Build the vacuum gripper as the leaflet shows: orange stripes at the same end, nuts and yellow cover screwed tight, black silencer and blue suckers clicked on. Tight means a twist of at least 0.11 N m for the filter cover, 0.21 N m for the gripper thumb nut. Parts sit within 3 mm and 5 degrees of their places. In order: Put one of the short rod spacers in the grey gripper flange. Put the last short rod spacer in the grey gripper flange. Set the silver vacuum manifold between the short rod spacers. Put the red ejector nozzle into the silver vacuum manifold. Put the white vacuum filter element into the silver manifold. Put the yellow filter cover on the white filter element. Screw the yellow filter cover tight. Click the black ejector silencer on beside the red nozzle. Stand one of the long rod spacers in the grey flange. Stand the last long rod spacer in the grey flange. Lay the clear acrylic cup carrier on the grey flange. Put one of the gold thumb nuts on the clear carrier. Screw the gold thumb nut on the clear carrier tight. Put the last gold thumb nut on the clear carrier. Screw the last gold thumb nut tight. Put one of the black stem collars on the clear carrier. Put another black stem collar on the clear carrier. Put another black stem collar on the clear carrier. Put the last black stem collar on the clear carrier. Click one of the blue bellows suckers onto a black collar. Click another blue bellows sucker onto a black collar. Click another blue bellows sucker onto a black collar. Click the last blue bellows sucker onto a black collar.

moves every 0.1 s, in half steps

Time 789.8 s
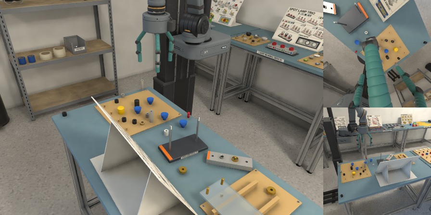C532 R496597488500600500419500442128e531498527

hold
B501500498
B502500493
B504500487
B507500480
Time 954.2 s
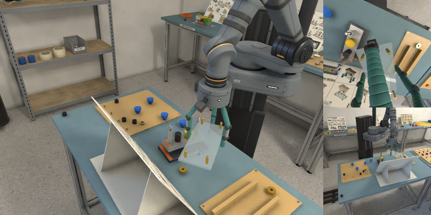C532 R541632422500600500600500507117e574513438

R487468559501536501500
R489468558501538501500e516484537
R489470558500538500500
R487470559500536500500
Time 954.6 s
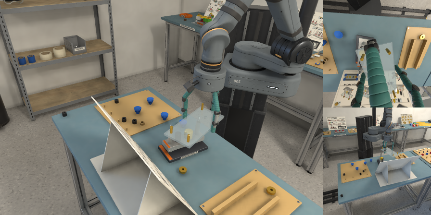C532 R539625435500600500598500479117e577508446

R486476558500534500500
R488484553501532499500
R491498545503528500500
R492512538501524501500
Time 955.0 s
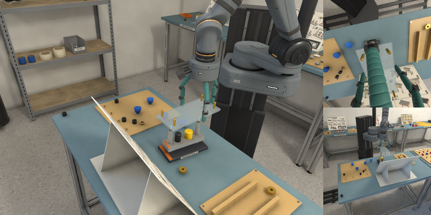C532 R537623446500600500590500457117e577506451

R494528525500524500500
R497538514500524500500
R498534507
R500524500500504503500
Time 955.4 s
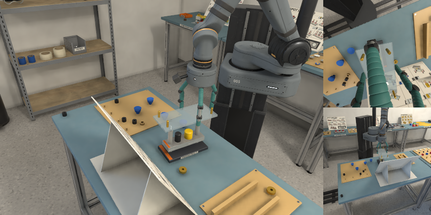C532 R536631449501600500584500445117e571509452

R501512499
hold
hold
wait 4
R499504501
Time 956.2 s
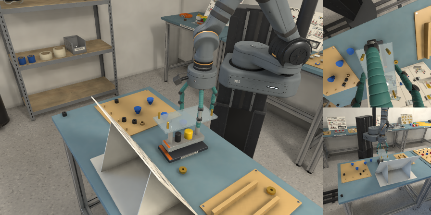C532 R536632449500600500583500445117e570510452

R499512501499498501500
R500514500
R500514500
R500518500
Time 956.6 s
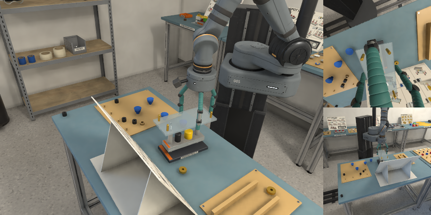C532 R536635449500600500584500446117e568511452

R500524500
R500524500
R500520500
R500510500
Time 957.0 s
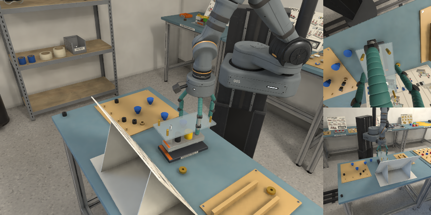C532 R536640449500600500584500446117e564515452

R500502500
hold
hold
R500500500500500500511
hold
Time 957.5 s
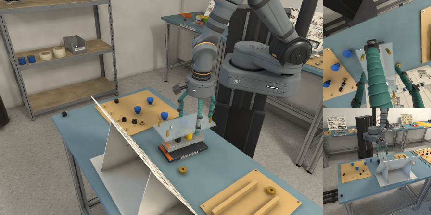C532 R536641449500600500584500446117e564515452

hold
hold
hold
hold
R500496500
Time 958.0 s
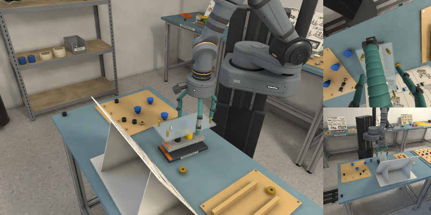C532 R536641449500600500584500446128e564515452

R500486500
R500468500
R500448500
R501438499
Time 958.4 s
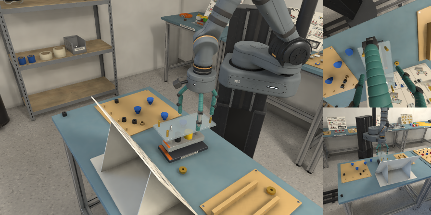C532 R536634449499600500584500446128e569511452

R504440496500498500500
R510450490501494499460
R514460486500488497460
R519472479499482499460
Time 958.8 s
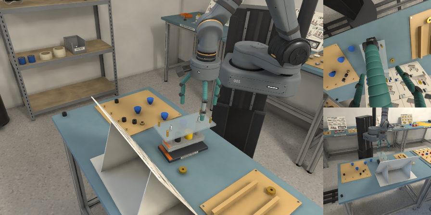C532 R538622447500600500586500450123e578505452

R523484475500482500460
R529496469501482499460
R533504465500478500460
R539514460500474500460
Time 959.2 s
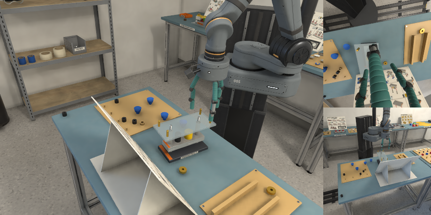C532 R544621441499600500593501463088e583504450

R548524451499470499460e516510485
R552528444499466499463e519512482
R555530442500464500500
R555530442500464500500
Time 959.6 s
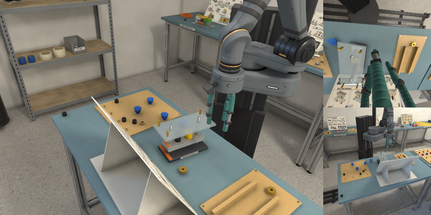C532 R553626431500600500599500484057e587506445

R555530442499464499500
R555530442497464500500
R555530442497464500500
R556530443499462499500
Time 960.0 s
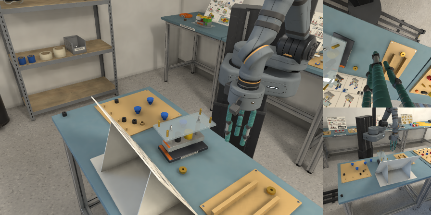C532 R567633416500600501599500515042e591510437

R555530442499462499500
R555530442497464500500
R555530442497464500500
R556530443497464500500
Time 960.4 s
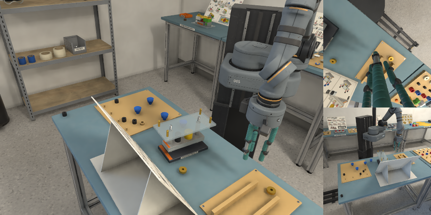C532 R579640404500600501590500543042e596515427

R553530443499464499500
R549532447499466499500
R543536453499468499500
R535538464497472500500
